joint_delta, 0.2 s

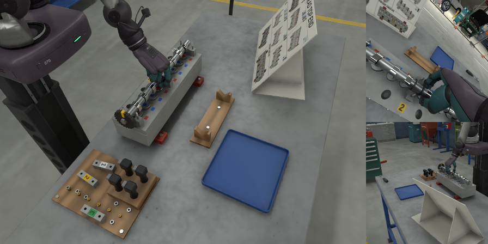R joints -58 42 -25 134 14 -16 27, 369 163 998, -12 -2 -99, 99 1 -12, 21, tips 16 26 125, 25 60 125, 8 63 125, -10 43 56, -22 42 51. Torso joints 875. Base. Camera 764 -381 1568, -32 56 -76, 89 45 -5

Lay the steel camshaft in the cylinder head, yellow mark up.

R502496500501498502499485t504541481i496483492m497479489r500500500l501500500 B500500500
